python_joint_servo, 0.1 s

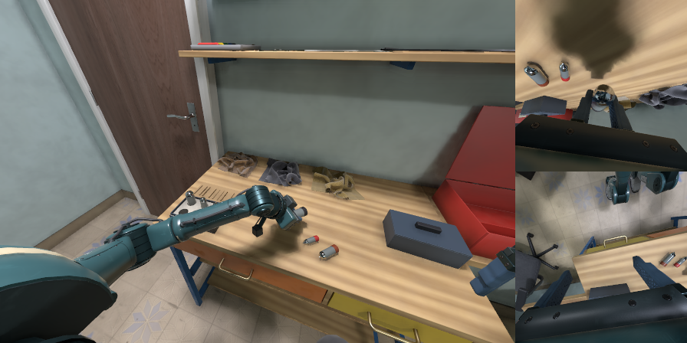R joints 98 75 -86 122 98 -99 48, 362 -316 997, 0 0 -100, 0 100 0, 110. L joints 42 31 -55 104 34 -61 11, 546 59 851, 59 -39 -71, 68 72 17, 29. Torso joints 365. Base. Head 20 34. Camera 112 31 1311, 77 28 -57, 34 -94 0
right.servo_j([1.709, 1.305, -1.494, 2.131, 1.715, -1.729, 0.838])
right.gripper.move(0.110)
left.servo_j([0.738, 0.541, -0.964, 1.809, 0.596, -1.067, 0.191])
left.gripper.move(0.029)
torso.move(0.365)
base.move(0.000, 0.000, 0.000)
head.move(0.351, 0.600)

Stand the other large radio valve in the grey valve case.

left.servo_j([0.759, 0.631, -0.989, 1.874, 0.615, -1.059, 0.071])
left.gripper.move(0.023)
